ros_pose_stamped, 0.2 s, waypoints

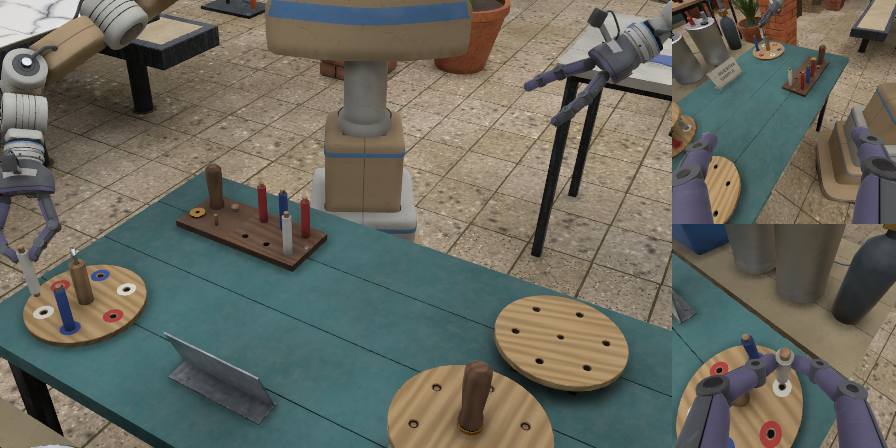R 613 -541 133, 74 13 -65, 16 -99 -2, 10, tips 0 -13 145, 0 13 146. L 433 278 319, 8 -82 -56, -100 -6 -5, 126, tips 0 75 146, 0 -74 147. Base. Camera 1457 -38 776, -82 -2 -57, -2 100 0
right_pose: {position: {x: 0.6133, y: -0.5413, z: 0.1329}, orientation: {x: -0.907, y: -0.070, z: -0.414, w: 0.041}}
right_gripper: {position: 0.0099}
right_thumb: {thumb_x: 0.0000, thumb_y: -0.0130, thumb_z: 0.1453}
right_index: {index_x: 0.0000, index_y: 0.0135, index_z: 0.1457}
left_pose: {position: {x: 0.4326, y: 0.2782, z: 0.3190}, orientation: {x: 0.636, y: -0.615, z: 0.355, w: 0.303}}
left_gripper: {position: 0.1261}
left_thumb: {thumb_x: 0.0000, thumb_y: 0.0746, thumb_z: 0.1460}
left_index: {index_x: 0.0000, index_y: -0.0741, index_z: 0.1465}
base: {forward: 0.0000, left: 0.0000, turn_left: 0.000}

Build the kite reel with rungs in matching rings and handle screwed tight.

right_pose: {position: {x: 0.6158, y: -0.5436, z: 0.1005}, orientation: {x: -0.909, y: -0.050, z: -0.414, w: 0.022}}
right_gripper: {position: 0.0000}
right_thumb: {thumb_x: 0.0000, thumb_y: 0.0089, thumb_z: 0.1339}
right_index: {index_x: 0.0000, index_y: -0.0178, index_z: 0.1283}
left_pose: {position: {x: 0.4325, y: 0.2788, z: 0.3187}, orientation: {x: 0.636, y: -0.615, z: 0.355, w: 0.303}}
base: {forward: -0.0001, left: -0.0004, turn_left: 0.001}
